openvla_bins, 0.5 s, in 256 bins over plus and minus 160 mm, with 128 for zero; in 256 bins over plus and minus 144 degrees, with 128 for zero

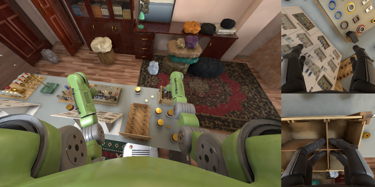R 274 6 930, 0 53 85, -99 -10 6, 8, tips 18 -13 146, 18 11 146, -18 12 146, -18 -13 146. L -344 58 730, 0 52 85, 75 -56 35, 126, tips 18 74 147, 18 -74 147, -18 -74 147, -18 74 147. Base. Camera 871, 0 -52 -85

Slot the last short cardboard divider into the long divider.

127 122 118 128 128 128 45 128 127 129 128 130 128 128 130 128 128 127 129 128 128 128 128 128 128 255 128 128 128 128 128 128 128 128 128 128 128 128 128 128 128
